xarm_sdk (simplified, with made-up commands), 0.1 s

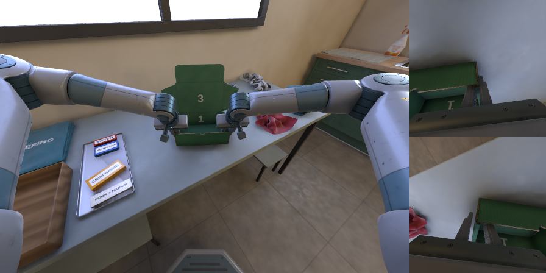R 660 -109 36, 47 2 -88, -7 100 -1, 30. L 641 139 41, 47 3 -88, -7 100 0, 9. Base. Head 0 43. Camera 136 0 499, 73 0 -68, 0 -100 0
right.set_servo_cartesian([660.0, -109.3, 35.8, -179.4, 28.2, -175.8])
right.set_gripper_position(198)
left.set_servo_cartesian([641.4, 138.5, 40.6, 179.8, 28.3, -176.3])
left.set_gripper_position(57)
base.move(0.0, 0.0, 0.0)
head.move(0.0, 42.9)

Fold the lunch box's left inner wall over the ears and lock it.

right.set_servo_cartesian([643.2, -110.8, 72.7, -179.4, 28.2, -175.9])
right.set_gripper_position(225)
left.set_servo_cartesian([641.5, 138.8, 31.6, 180.0, 27.9, -176.2])
left.set_gripper_position(2)
base.move(0.0, -0.1, 0.0)
